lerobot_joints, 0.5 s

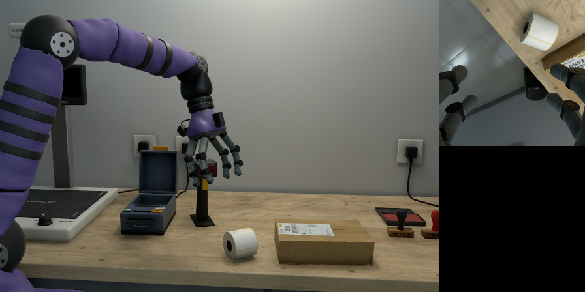R joints -36 14 14 91 -23 76 1, 432 285 1112, 26 -19 -94, 58 82 -1, 86, tips 18 -54 147, 18 48 147, -18 48 147, -18 -48 147. Torso joints 494. Camera 528 -690 1357, -9 98 -18, 100 9 0
{"j1.pos": -36.1, "j2.pos": 14.1, "j3.pos": 14.1, "j4.pos": 90.7, "j5.pos": -23.2, "j6.pos": 75.5, "j7.pos": 0.7, "grip.pos": 68, "thumb_x.pos": 18.4, "thumb_y.pos": -53.7, "thumb_z.pos": 147.0, "index_x.pos": 18.4, "index_y.pos": 48.1, "index_z.pos": 146.9, "middle_x.pos": -18.4, "middle_y.pos": 48.1, "middle_z.pos": 146.9, "ring_x.pos": -18.4, "ring_y.pos": -47.9, "ring_z.pos": 146.9, "t1.pos": 494.4}

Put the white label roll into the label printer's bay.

{"j1.pos": -47.8, "j2.pos": 34.3, "j3.pos": 9.1, "j4.pos": 78.4, "j5.pos": -33.6, "j6.pos": 81.5, "j7.pos": 30.3, "grip.pos": 65, "thumb_x.pos": 18.4, "thumb_y.pos": -49.7, "thumb_z.pos": 147.0, "index_x.pos": 18.4, "index_y.pos": 49.1, "index_z.pos": 146.9, "middle_x.pos": -18.4, "middle_y.pos": 49.1, "middle_z.pos": 146.9, "ring_x.pos": -18.4, "ring_y.pos": -49.8, "ring_z.pos": 146.9, "t1.pos": 494.5}
